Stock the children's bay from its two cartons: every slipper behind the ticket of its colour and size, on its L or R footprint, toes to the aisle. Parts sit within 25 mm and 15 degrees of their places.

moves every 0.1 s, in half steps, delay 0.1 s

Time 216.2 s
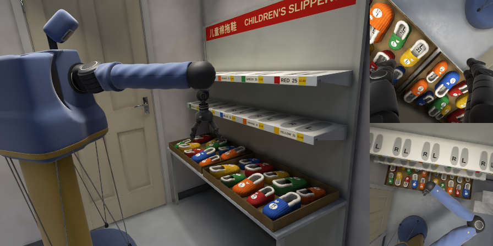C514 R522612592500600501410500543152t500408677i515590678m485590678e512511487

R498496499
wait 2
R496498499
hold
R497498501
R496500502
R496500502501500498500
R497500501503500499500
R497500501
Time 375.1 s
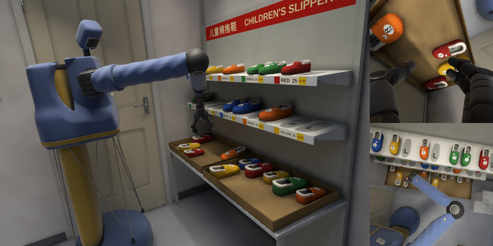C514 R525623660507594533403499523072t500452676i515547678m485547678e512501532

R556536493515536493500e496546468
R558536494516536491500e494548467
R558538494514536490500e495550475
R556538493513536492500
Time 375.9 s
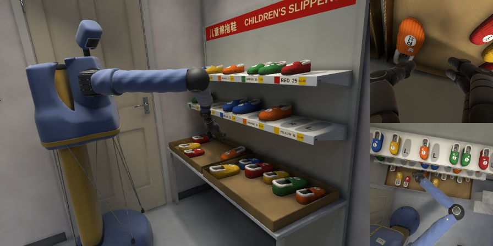C514 R552641656537585538429499571072t500452676i515547678m485547678e510521525

R556538497510536485500e500546517
R556536497510536485500e501546520
R552536495507534486500
R548532497505532486500
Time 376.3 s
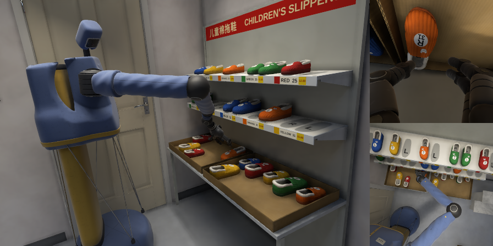C514 R565649655554578531450499587072t500452676i515547678m485547678e510530529

R537522499504524488500
R523514501503516492500
R512502504502508494500
hold
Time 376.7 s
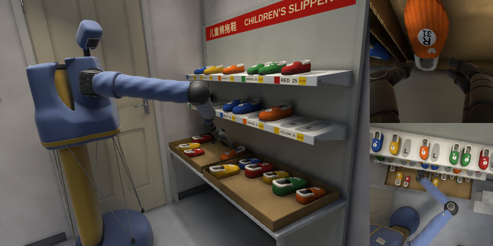C514 R572653654562575525463500593072t500452676i515547678m485547678e510536532

R499496502
R497498501500500500500
R497500501t500495500i500504500m500504500
R500510500t500487500i500512500m500512500
R500522500t500482500i500518500m500518500
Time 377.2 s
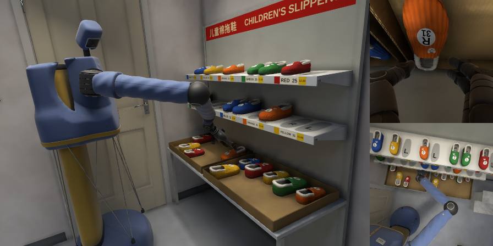C514 R572654654562574525463500593076t500450676i515548678m485548678e510536533

R500538500e500518514
R500548500
R499544502
R496532502
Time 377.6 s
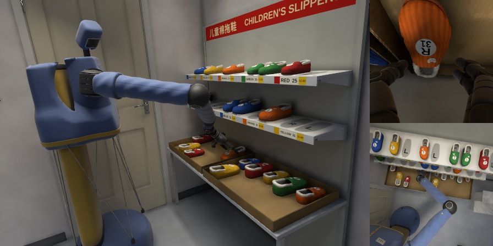C514 R572663654562574525463500593108t500434676i515564678m485564678e510541535

R493512510
R490500518
R490496522
R490496522
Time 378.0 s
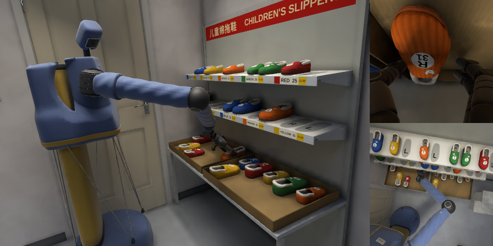C514 R571666656562574525463500593109t500433676i515565678m485565678e510543538

R495486511e503496514
R497474501
R496458492
R488450489
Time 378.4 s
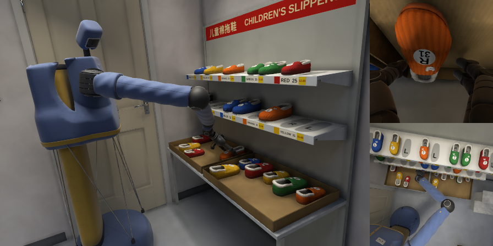C514 R570663658562574525463500593109t500433676i515565678m485565678e510541537

R473452479
R463462469e497476466
R465472473e496482471
R475480483
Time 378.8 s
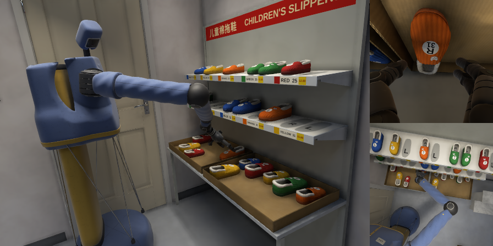C514 R565654653562574525463500593109t500433676i515565678m485565678e510536530

R487490491
hold
hold
hold
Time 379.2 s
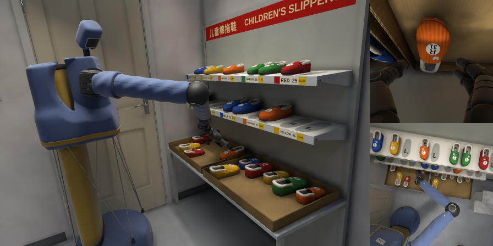C514 R562652651562574525463500593109t500433676i515565678m485565678e509535528

R499514502498504499500t500506500i500496500m500496500
R499534502498506499500i500495500
R499560504i500495500m500495500e499536526
R499572504500504500500i500499500m500499500e498542528
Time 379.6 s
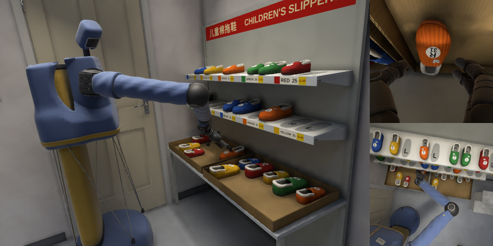C514 R563658651563574523465500594101t500438676i515561678m485562678e509540532

R497564501t500507500i500495500m500495500e496540524
R497544501t500499500i500498500m500499500
R497520501500500500500t500505500i500493500m500493500
Rt500497500i500501500m500501500
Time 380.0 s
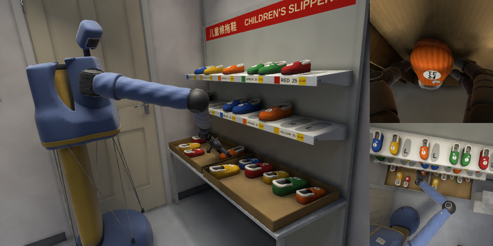C514 R563671651563575522467500594095t500441676i515558678m485559678e509546535

Ri500502500
hold
Rt500504500i500496500m500495500
Rt500512500i500488500m500488500
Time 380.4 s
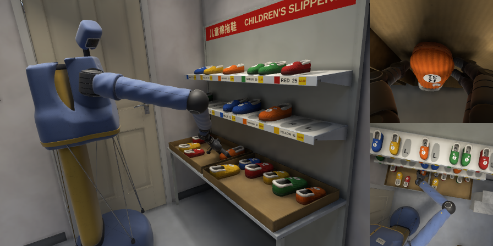C514 R563671651563575522467500594096t500440676i515558678m485559678e509546534

Rt500512500i500487500m500488500
Rt500511500i500488500m500501500
Rt500498500i500494501
Rt500506500i500495500m500494500
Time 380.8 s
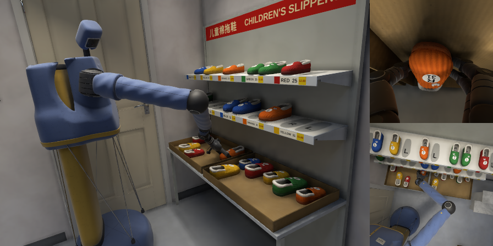C514 R563671651563575522467500594082t500448677i515551678m485554678e509546534

Rt500513498i500489499m500487499
Rt500520497i500486498m500483498
R499496502i500485498m500485498
R499486502t500519497i500484498m500484498
R499470502
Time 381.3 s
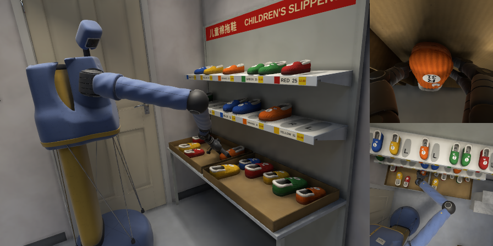C514 R563671651563575522467500594079t500449676i515550678m485552678e509545534

R499446502
R499428502e504468491
R497422501e505462489
R499426502e505462489
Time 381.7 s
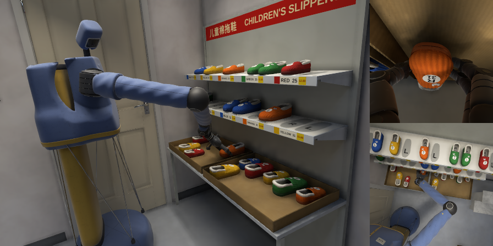C514 R563659651563575522466500594079t500449676i515550678m485552678e510539531

R499442502
R499460502
R499480502
hold
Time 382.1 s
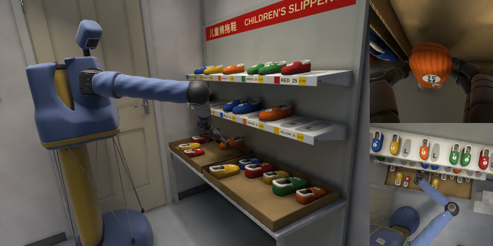C514 R563649651563575522467500594079t500449676i515550678m485552678e510534530

hold
hold
R491488489
R482478473
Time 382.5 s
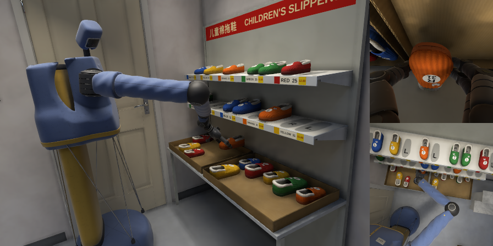C514 R562648650563575522467500594079t500449676i515550678m485552678e510534529

R474464450
R468454434500498500500e482470424
R463446423e476464415
R461444420500498500500e469464411
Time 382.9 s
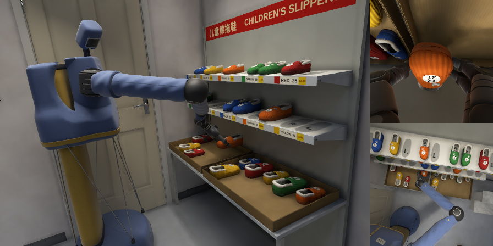C514 R556639637563575523466500594079t500449676i515550678m485552678e506528514

R459444418500498500500e465466403
R459442418500498500500e459468401
R457442417500498500500e450470403
R459444418500498500500e447472400
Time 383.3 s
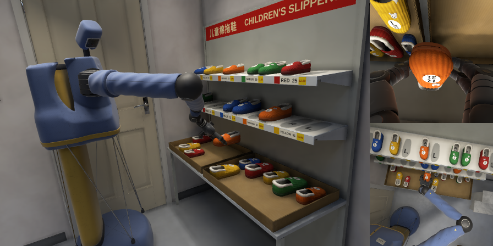C514 R547628619562574524464500593079t500449676i515550678m485552678e497521493

R459444418498498499500e444472405
R459442418498498499500
R464438419500498500500
R468436420
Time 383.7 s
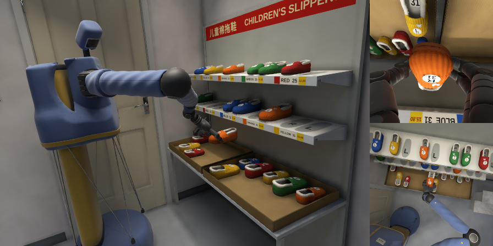C514 R539616601562574525462500593079t500449676i515550678m485552678e484515473

R474430421499498502500
R482426424e417476416
R491422426500498500500e413476418
R499418431e415478429
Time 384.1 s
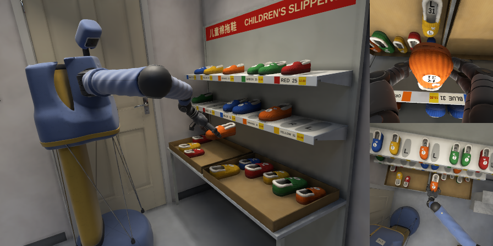C514 R535600584562574526461500592079t500449676i515550678m485552678e466509455

R508416435500498500500
R518406442500498500500
R523408445498498499500
R528412452498498499500
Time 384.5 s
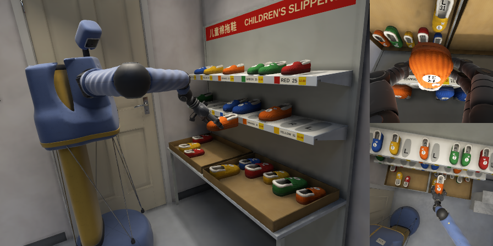C514 R538582570561574527459500591079t500449676i515550678m485552678e452507444

R544426467
R561444489500500500500
R577470515e536480525
R590490535e558476543
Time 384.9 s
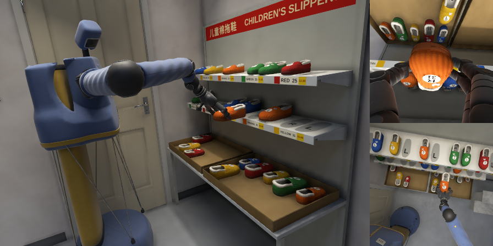C514 R551571567560575528458500591079t500449676i515550678m485552678e453504446

R595500546
R595504546
R593504545499500497500
R592504546
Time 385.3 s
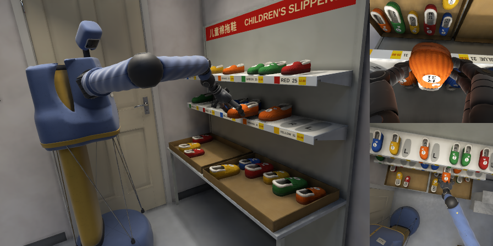C514 R572572576560575528458500591079t500449676i515550678m485552678e468500458

R592504546e561492559
R590504545e557494559
R579508540e549500553
R559514531e538508543
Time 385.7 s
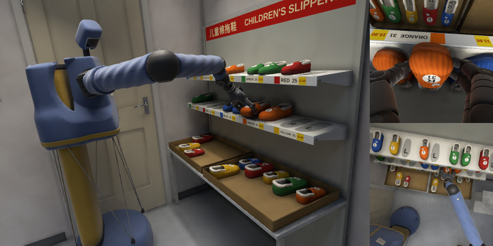C514 R592574586560575528458500591079t500449676i515550678m485552678e481498471

R538514519e526508530
R519514511
R507508505
hold
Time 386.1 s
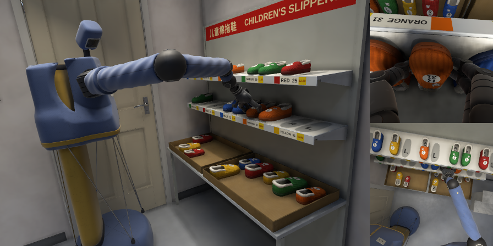C514 R598577588561574528458500591079t500449676i515550678m485551678e484499475

hold
Rt500510499i500492499m500492499
Rt500501500i500500501m500500501
Rt500499500i500502500m500502500
Rt500498500i500503500m500503500
Rt500498500i500504500m500503500
hold
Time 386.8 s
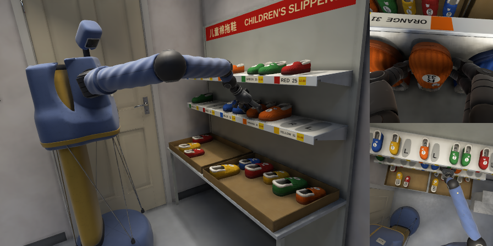C514 R598577588561574528458500591085t500446676i515551677m485555678e484499475

Rt500499500m500499500
Ri500504501m500499500
R488498499i500505501
R473498493i500505500
R452494482i500504500
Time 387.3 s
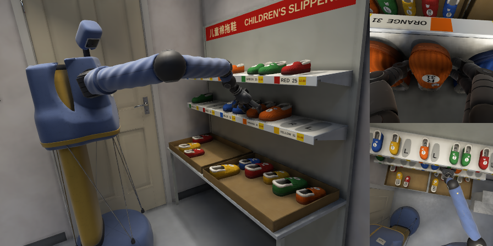C514 R596577588561574528458500591087t500445676i515554678m485554678e483500473

R428490467
R411488460t500499500i500501500
R406490457i500498500e441508438
R419504459499500502500e445508445
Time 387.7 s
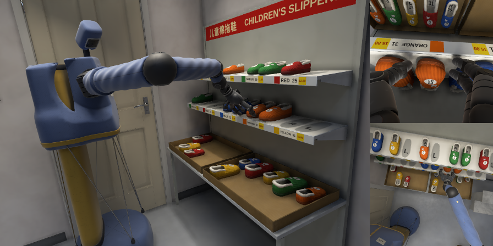C514 R579575579561574528459500591088t500445676i515556678m485554678e472501461

R443528463499500504500e460516460
R471560465498500506500e474524475
R496582463497502508500e489528488
R509594465497502508500e499528497
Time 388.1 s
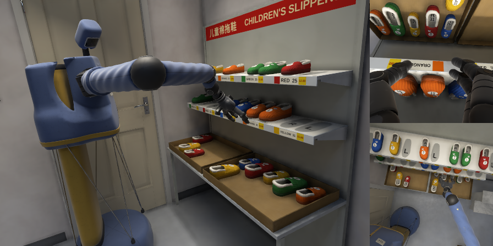C514 R572587571559577526459500591087t500444676i515555678m485554678e467505456

R517594468497502505500
R523596470497502505500
R533592474498502506500
R541590480497502508500e532524527
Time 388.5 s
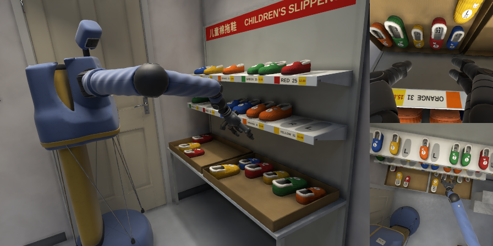C514 R578609564555580524460500592087t500444676i515555678m485554678e469511458

R549588482495504507500e541522536
R555584487497504505500e543524539
R560584488497502505500e545530548
R564580488497502505500e547530552
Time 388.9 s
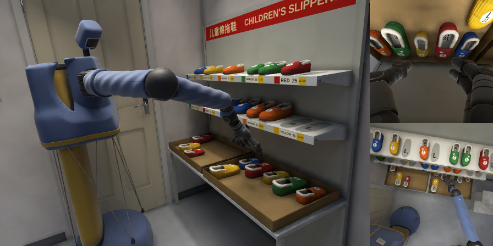C514 R590629561551583521462500593087t500444676i515555678m485554678e478516467

R567576490498504503500e548532557
R565574494498504503500
R562572494497502505500
R552558495498502503500
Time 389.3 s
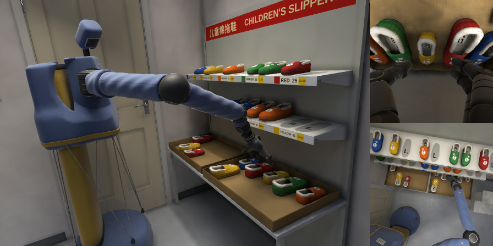C514 R605646559548586519464500593087t500444676i515555678m485554678e488523479

R537540496499502502500
R518520498
R504504501
hold
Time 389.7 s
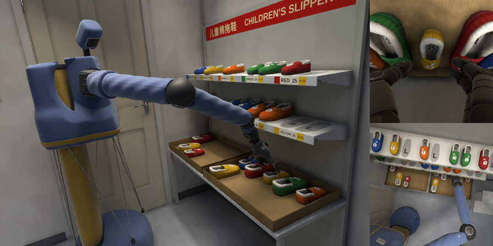C514 R610653558547586518464500593087t500444676i515555678m485554678e491526484

hold
R499496502
Rt500505500i500495500m500495500
hold
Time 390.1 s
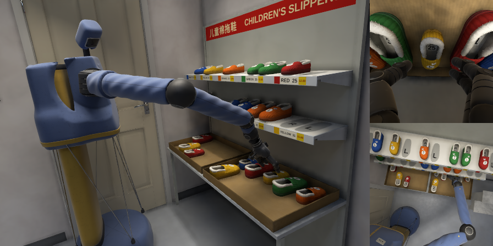C514 R610653558547586518465500593086t500445676i515554678m485553678e491526484

Rt500505500i500495500m500495500
Rt500501500i500499500m500500499
Rt500505500i500496500m500496500
Rt500503500m500497500
Rt500506500i500495500m500495500
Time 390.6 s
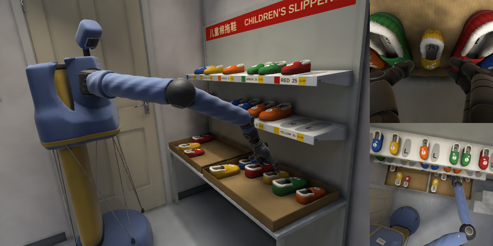C514 R610653558547586518465500593075t500451676i515549678m485548678e491526484

Rt500501500i500499500m500499500
R497504501t500499500
R498518499499500502500
R501538498e513522523
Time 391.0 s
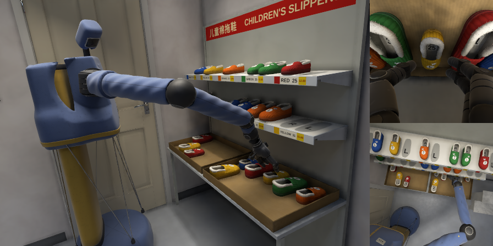C514 R610654558547586518465500594071t500453676i515546678m485546678e492527485

R501558498498502499500e516532530
R498560499498502499500
R498546499
R497528501
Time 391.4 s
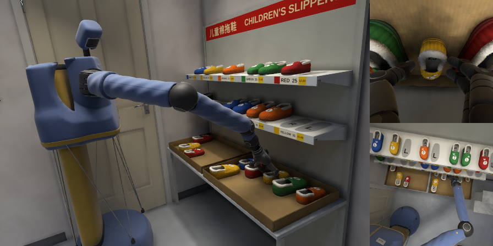C514 R611666558546587517465500594072t500452676i515546678m485546678e494533490

hold
hold
hold
R497496501
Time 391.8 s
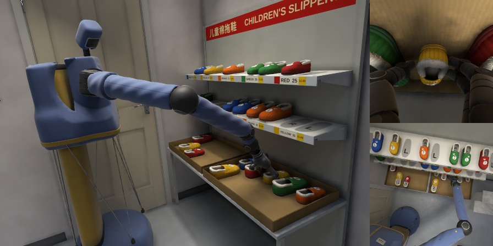C514 R611669558547587517465500594072t500452676i515546678m485546678e494534490

Rt500508500i500492500m500492500
Rt500512500i500488500m500488500
Rt500512500i500488500m500488500
Rt500512500i500488500m500488500
Rt500504499i500498499m500498499
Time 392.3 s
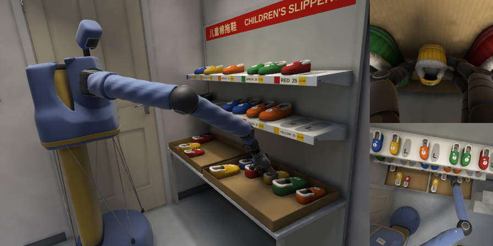C514 R610669558547587517465500594056t500460677i515538679m485538679e494534490

Rt500510497i500493498m500493498
Rt500517495i500488497m500487497
Rt500518495i500486497m500486497
R499490502t500519496i500485497m500484497
R499478502
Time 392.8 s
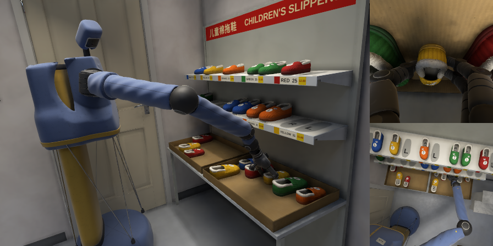C514 R610669558547587517465500594054t500461676i515538678m485539678e494534490

R497458501t500518496
R497436501
R499424502e500466490
R500422500e498464489
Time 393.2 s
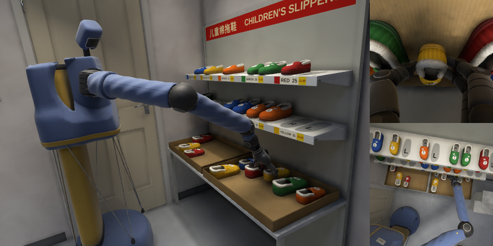C514 R611659558547587517465501594054t500462676i515538678m485539678e492528486

R499432502e497472491
R499448502
R499470502
R497486501
